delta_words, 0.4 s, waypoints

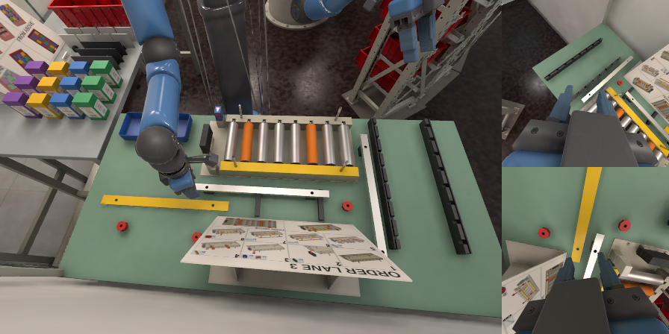R -204 594 232, 1 100 0, -33 0 94, 46. L 362 380 466, 37 77 -52, -81 0 -58, 47. Base. Camera 730, -6 90 43, 100 6 0

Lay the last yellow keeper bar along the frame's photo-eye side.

R left 41 down 32 near 12 cw 23 L right 0 B500500500
